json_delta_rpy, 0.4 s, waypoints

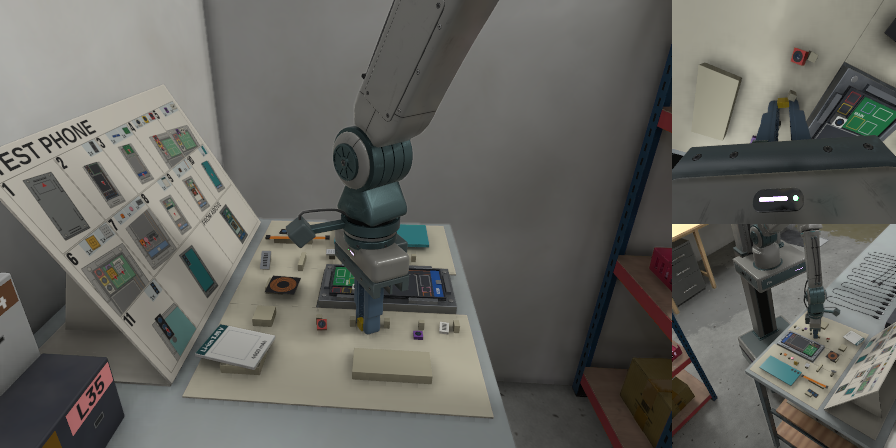R 555 -68 12, 0 0 -100, 74 -67 0, 12. Camera 391 393 390, 37 -82 -44, -91 -41 -1

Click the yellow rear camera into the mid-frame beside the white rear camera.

{"arm": {"position": {"x": 0.8, "y": 2.4, "z": 30.2}, "rotation": {"roll": -2.6, "pitch": 2.1, "yaw": 0.0}, "grip": 0.08}}
